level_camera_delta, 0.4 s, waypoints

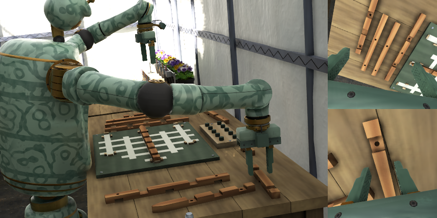R 216 496 1294, -1 100 0, 100 1 9, 42. L -91 264 2103, 0 100 0, 33 0 -94, 110. Base. Camera 515, -2 23 97, 99 10 0

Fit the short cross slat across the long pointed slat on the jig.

R500518500500500500492 L500500500
